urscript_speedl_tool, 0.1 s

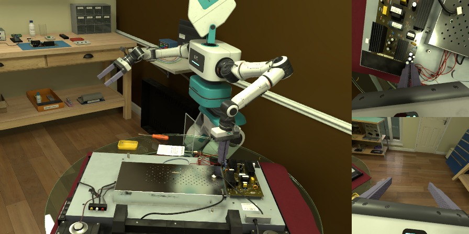R -379 622 1802, -72 57 -39, -47 0 88, 128. L 261 792 1280, 0 100 0, -90 0 -44, 5. Base. Camera 888, 3 42 91, 100 -6 0

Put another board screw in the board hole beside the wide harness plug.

speedl(in_tool([0.000, 0.000, 0.000, 0.00, 0.00, 0.00]), a=5) # right
rq_move(0) # right
speedl(in_tool([0.002, 0.000, 0.020, 0.00, 0.00, 0.00]), a=5) # left
rq_move(255) # left
set_base([0.000, 0.000, 0.00])
